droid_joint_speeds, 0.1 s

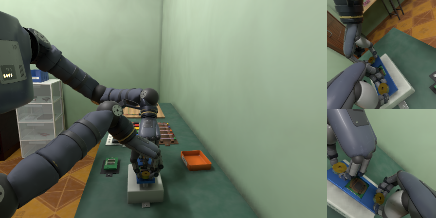R joints 34 22 -55 108 13 -85 50, 511 -48 87, 0 -1 -100, 99 15 0, 19, tips 15 28 124, 24 62 125, 5 62 125, -10 40 61, -21 39 56. L joints 43 30 -51 91 77 -73 -48, 501 73 86, 0 0 -100, -1 100 0, 18, tips 14 -31 124, 23 -64 125, 5 -62 125, -10 -40 61, -21 -40 55. Torso joints 753. Base. Camera 519 -660 446, 6 97 -24, 100 -5 4

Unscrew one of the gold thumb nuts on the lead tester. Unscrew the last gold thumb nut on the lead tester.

[0.23, 0.46, -0.05, -0.10, 1.23, 1.02, -1.53, 0.96, 0.000, 0.000, 0.000, 0.000, 0.000, 0.000, 0.000, 0.000, 0.000, 0.000, 0.000, 0.000, 0.000, 0.000, 0.000, -0.37, 0.18, 0.09, 0.69, -1.14, 0.48, 2.00, 0.97, 0.002, 0.016, 0.016, 0.000, 0.000, 0.000, 0.004, 0.000, 0.010, 0.000, 0.000, 0.000, 0.000, 0.000, 0.000, 0.000, 0.000, 0.000, 0.00]
